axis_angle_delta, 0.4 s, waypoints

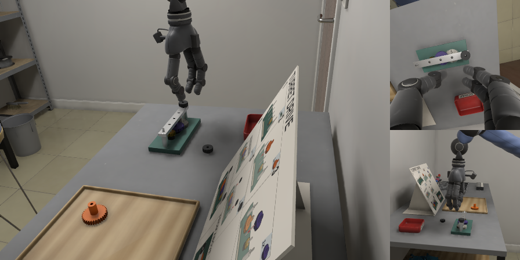R 779 38 949, 0 -1 -100, 59 81 -1, 33, tips 0 -28 176, 15 27 178, -15 27 178. Base. Camera 796 -805 1282, -1 88 -48, 100 -4 -8

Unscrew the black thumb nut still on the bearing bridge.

position: -1.6 4.3 0.0; rotation: 0.02 -0.01 -1.00 25.4; thumb: 0.0 0.1 0.0; index: 0.0 0.0 0.0; middle: 0.0 -0.1 0.0
base: -0.1 0.0 0.0
